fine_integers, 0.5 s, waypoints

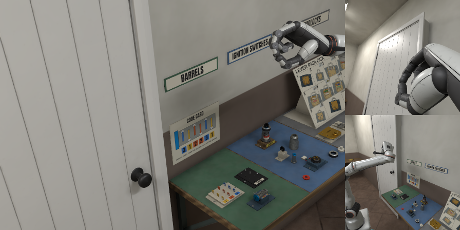R 432 163 626, -7 93 -35, 39 35 85, 0, tips 24 57 155, 27 74 157, 9 62 95, -14 58 85, -30 57 77. Base. Camera -526 939 1144, 79 -36 -49, -45 -89 -8
43231,16266,62636,-4197,-23351,-15907,0,2447,5696,15481,2721,7448,15689,939,6234,9533,-1377,5834,8532,-3050,5727,7720,0,0,0

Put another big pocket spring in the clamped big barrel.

45322,15235,50735,-6901,-24977,-13006,0,2507,6014,15339,2763,7148,15536,933,6248,9592,-1392,5800,8516,-3000,5725,7719,6,-5,0
